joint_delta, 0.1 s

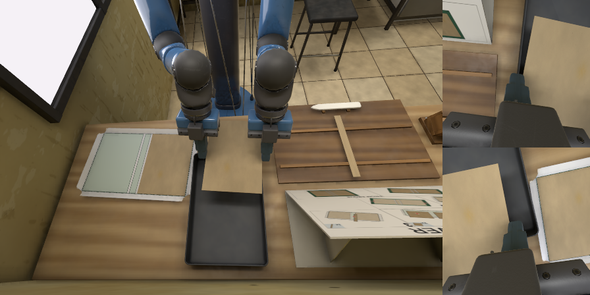R joints -29 28 94 -11 -105 25, 590 18 113, 34 -2 -94, -1 -100 1, 0. L joints -4 20 107 -2 -108 3, 591 184 114, 33 1 -94, 0 -100 -1, 0. Torso joints 624. Base. Camera 846 134 620, -47 -12 -88, -8 99 -9

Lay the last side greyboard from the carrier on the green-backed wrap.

R496501500504502504500 L502499502509500501500 B489467441
